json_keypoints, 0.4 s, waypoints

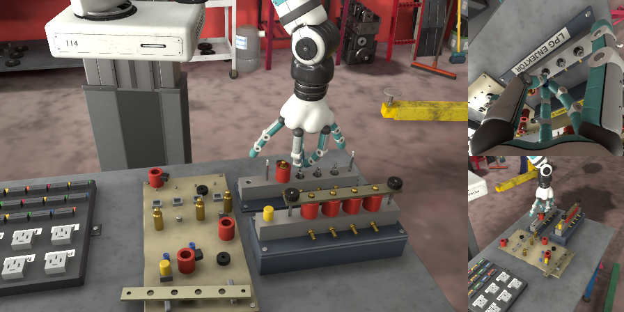R 328 468 952, 0 0 -100, 97 23 0, 8, tips 0 -11 147, 98 -31 141, 7 9 147, -8 10 147, -97 -32 141. Camera 1068 368 1477, -81 -5 -58, -6 100 1
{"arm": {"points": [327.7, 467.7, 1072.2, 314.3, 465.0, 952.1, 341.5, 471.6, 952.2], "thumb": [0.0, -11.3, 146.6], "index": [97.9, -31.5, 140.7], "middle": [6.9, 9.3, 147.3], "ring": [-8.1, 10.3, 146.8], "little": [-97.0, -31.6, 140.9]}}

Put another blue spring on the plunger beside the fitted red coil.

{"arm": {"points": [327.2, 467.8, 1069.8, 317.6, 466.0, 949.8, 337.1, 470.5, 949.8], "thumb": [0.0, -7.1, 144.8], "index": [98.4, -31.6, 140.2], "middle": [4.1, 5.5, 144.9], "ring": [-5.4, 7.5, 144.8], "little": [-97.1, -31.6, 140.9]}}
